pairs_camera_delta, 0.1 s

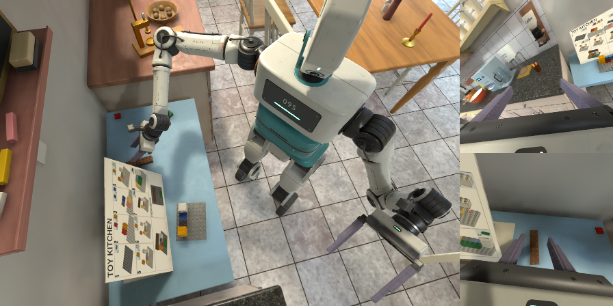R -425 -2 1068, -63 43 64, -16 -88 44, 60. L 310 300 611, -73 68 4, -44 -52 73, 128. Base. Camera 1078, 3 -45 -89

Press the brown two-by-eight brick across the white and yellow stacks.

R: position x=-9 y=+19 z=+37 rotation rx=-0.4 ry=-4.1 rz=-5.2 | L: position x=+0 y=+0 z=+0 | base forward=+0 left=+0 turn_left=+0.0
